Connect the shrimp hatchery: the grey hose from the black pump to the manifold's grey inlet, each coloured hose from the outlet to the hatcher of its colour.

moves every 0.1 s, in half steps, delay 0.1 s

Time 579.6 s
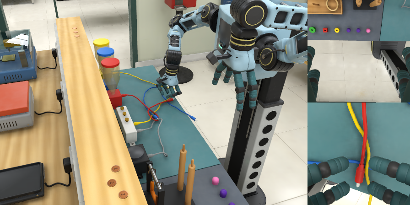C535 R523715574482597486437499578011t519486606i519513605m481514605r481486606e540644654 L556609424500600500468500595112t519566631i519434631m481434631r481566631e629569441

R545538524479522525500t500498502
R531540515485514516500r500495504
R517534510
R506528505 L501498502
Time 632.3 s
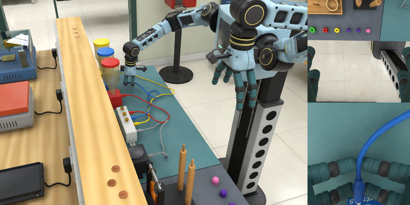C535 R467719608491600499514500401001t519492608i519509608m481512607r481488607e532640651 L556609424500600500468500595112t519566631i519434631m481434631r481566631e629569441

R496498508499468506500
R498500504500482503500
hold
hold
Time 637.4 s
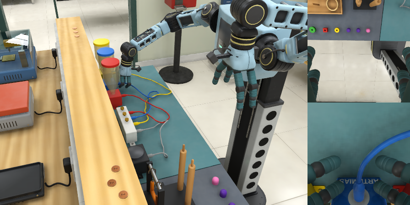C535 R457719606479598493532500405039t519472612i519528612m481528612r481472612e530641649 L556609424500600500468500595112t519566631i519434631m481434631r481566631e629569441

hold
hold
R504492502
R511476505
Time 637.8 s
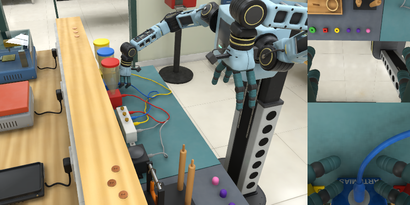C535 R457719607479598493532500405039t519472612i519528612m481527612r481472612e530641649 L556609424500600500468500595112t519566631i519434631m481434631r481566631e629569441

R522452506
R537426510500500497500
R557406518503500490500
R578392525504500482500
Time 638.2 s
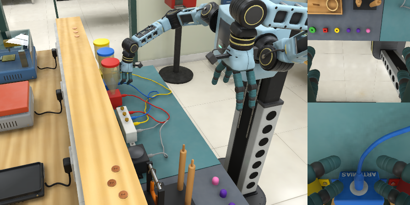C535 R463708608481598494532500405039t519472612i519528612m481527612r481472612e533635654 L556609424500600500468500595112t519566631i519434631m481434631r481566631e629569441

R593388529507500475500
R597394531509500471500
R590406529508500474500
R574426523508500477500
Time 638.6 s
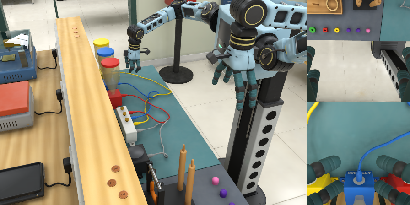C535 R477693613493600498532500405039t519472612i519528612m481527612r481472612e539624660 L556609424500600500468500595112t519566631i519434631m481434631r481566631e629569441

R554446517504500482500
R533468511503500488500
hold
hold
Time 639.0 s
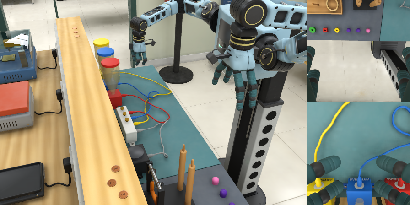C535 R482688615499600500532500405039t519472612i519528612m481527612r481472612e541620662 L556609424500600500468500595112t519566631i519434631m481434631r481566631e629569441

hold
hold
hold
hold
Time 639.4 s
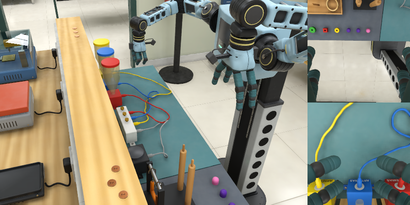C535 R482687615500600500532500405039t519472612i519528612m481527612r481472612e541620662 L556609424500600500468500595112t519566631i519434631m481434631r481566631e629569441

R502498499
hold
hold
hold
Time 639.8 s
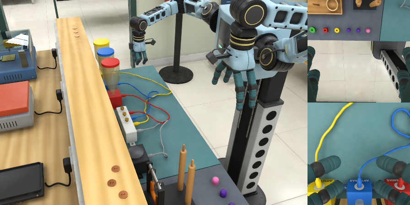C535 R482687615500600500532500405039t519472612i519528612m481527612r481472612e541620662 L556609424500600500468500595112t519566631i519434631m481434631r481566631e629569441

done
